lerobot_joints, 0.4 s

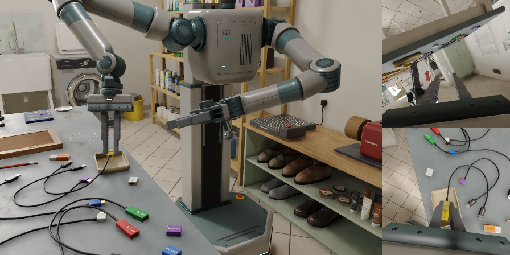R joints 21 117 -60 134 -125 38 -105, 341 -597 48, 32 -16 -93, -44 -90 1, 19. L joints 73 -11 -111 97 -36 -42 -85, 439 -429 133, 28 -96 0, 91 27 31, 40. Torso joints 648. Camera 1269 -809 418, -84 44 -31, 46 89 -1
{"right_j1.pos": 20.7, "right_j2.pos": 116.6, "right_j3.pos": -60.2, "right_j4.pos": 133.6, "right_j5.pos": -125.1, "right_j6.pos": 37.6, "right_j7.pos": -104.8, "right_grip.pos": 15, "left_j1.pos": 73.4, "left_j2.pos": -10.8, "left_j3.pos": -111.3, "left_j4.pos": 97.0, "left_j5.pos": -36.4, "left_j6.pos": -42.2, "left_j7.pos": -85.0, "left_grip.pos": 32, "t1.pos": 648.3}

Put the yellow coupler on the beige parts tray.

{"right_j1.pos": 21.0, "right_j2.pos": 113.9, "right_j3.pos": -62.4, "right_j4.pos": 132.8, "right_j5.pos": -129.0, "right_j6.pos": 37.9, "right_j7.pos": -103.0, "right_grip.pos": 24, "left_j1.pos": 73.4, "left_j2.pos": -10.8, "left_j3.pos": -111.3, "left_j4.pos": 97.1, "left_j5.pos": -36.5, "left_j6.pos": -42.2, "left_j7.pos": -85.0, "left_grip.pos": 32, "t1.pos": 648.4}
